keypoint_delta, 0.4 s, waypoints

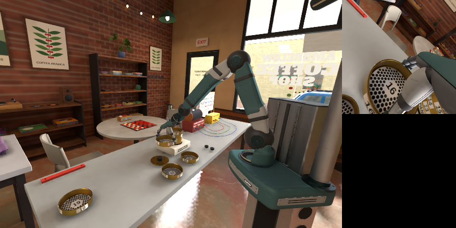R -18 374 899, -1 100 0, -81 -1 58, 96, tips 15 -25 117, 22 111 121, 4 109 124. Base. Camera 550, 1 22 97, 100 -4 0

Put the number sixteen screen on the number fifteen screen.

R581486568486500482519502519t496511504i498472506m502481503 B500500500
